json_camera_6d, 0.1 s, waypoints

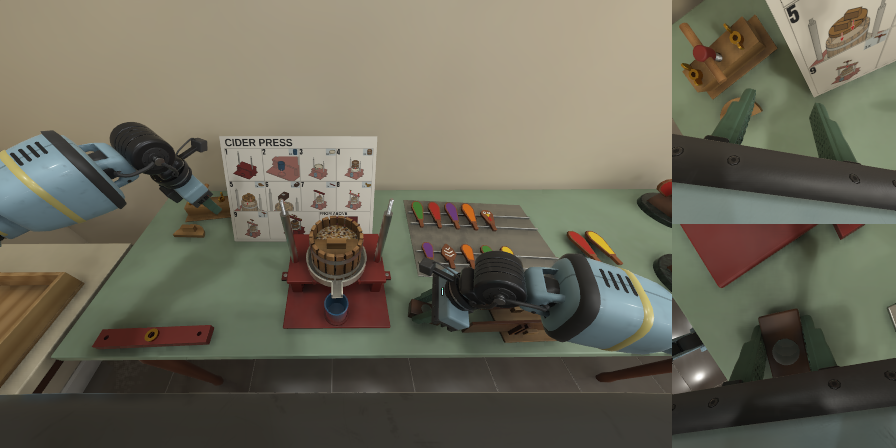R 198 204 532, -35 54 76, 30 -71 64, 35. L -338 -59 592, 1 36 93, 76 60 -24, 58. Base. Head 0 48. Camera 550, 0 -67 -74
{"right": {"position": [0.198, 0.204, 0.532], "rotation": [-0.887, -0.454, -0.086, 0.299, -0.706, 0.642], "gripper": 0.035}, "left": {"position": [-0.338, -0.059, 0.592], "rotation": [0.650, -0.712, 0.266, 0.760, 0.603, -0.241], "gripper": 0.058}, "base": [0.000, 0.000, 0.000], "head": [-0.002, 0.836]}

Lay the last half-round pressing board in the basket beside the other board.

{"right": {"position": [0.197, 0.204, 0.532], "rotation": [-0.884, -0.463, -0.074, 0.315, -0.703, 0.637], "gripper": 0.025}, "left": {"position": [-0.426, -0.023, 0.620], "rotation": [0.208, -0.936, 0.285, 0.978, 0.195, -0.072], "gripper": 0.058}, "base": [0.000, -0.001, -0.001], "head": [-0.008, 0.838]}
